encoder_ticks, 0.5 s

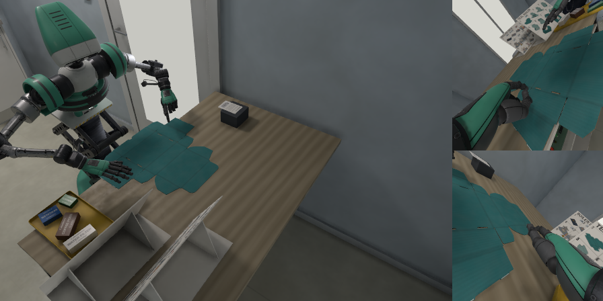R joints 50 76 -38 108 87 -43 -10, 568 -284 890, 22 14 -97, 80 53 26, 28, tips 57 103 74, 26 142 98, 4 151 104, -18 139 104, -41 113 94. L joints 18 57 -3 133 63 -65 4, 472 194 890, 18 -12 -98, -79 58 -21, 0, tips 33 -78 94, 29 -110 121, 5 -40 64, -10 -38 59, -22 -37 55. Torso joints 179. Base. Camera 1517 -764 1931, -42 59 -69, 82 57 -1
2618,2908,1613,3276,3041,1563,1930,28,57,103,74,26,142,98,4,151,104,-18,139,104,-41,113,94,2249,2697,2018,3561,2767,1306,2094,0,33,-78,94,29,-110,121,5,-40,64,-10,-38,59,-22,-37,55,179,0,0,2048

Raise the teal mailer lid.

2651,2803,1617,3121,3124,1499,1725,29,56,104,74,27,144,97,4,153,102,-18,145,98,-40,123,85,2230,2710,2031,3567,2872,1309,1985,0,32,-78,94,29,-110,121,5,-40,64,-10,-38,59,-22,-37,55,178,0,0,2048
